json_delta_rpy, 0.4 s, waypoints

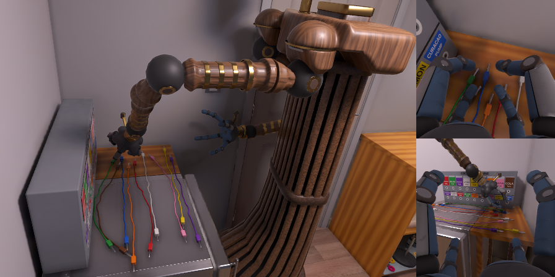R 318 -181 155, 88 45 17, 44 -59 -68, 195, tips 0 -110 179, 109 0 179, 0 109 179, -109 0 179. L 730 -100 86, 32 -64 -70, -40 -76 51, 62, tips 0 41 179, 41 0 179, 0 -40 178, -41 0 179. Base. Camera 486 1170 810, -11 -88 -45, -99 7 10

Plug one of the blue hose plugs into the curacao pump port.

{"right": {"position": {"x": -0.1, "y": 0.1, "z": -0.1}, "rotation": {"roll": 0.1, "pitch": 0.0, "yaw": 0.0}, "thumb": {"thumb_x": 0.0, "thumb_y": 0.1, "thumb_z": 0.0}, "index": {"index_x": -0.1, "index_y": 0.0, "index_z": 0.0}, "middle": {"middle_x": 0.0, "middle_y": -0.1, "middle_z": 0.0}, "ring": {"ring_x": 0.1, "ring_y": 0.0, "ring_z": 0.0}}, "left": {"position": {"x": 5.4, "y": -11.0, "z": -8.3}, "rotation": {"roll": -0.1, "pitch": 0.0, "yaw": 0.4}, "grip": 0.28, "thumb": {"thumb_x": 0.0, "thumb_y": -5.0, "thumb_z": 0.0}, "index": {"index_x": -5.0, "index_y": 0.0, "index_z": 0.0}, "middle": {"middle_x": 0.0, "middle_y": 4.0, "middle_z": 0.0}, "ring": {"ring_x": 5.0, "ring_y": 0.0, "ring_z": 0.0}}, "base": {"forward": 0.0, "left": -0.1, "turn_left": 0.0}}
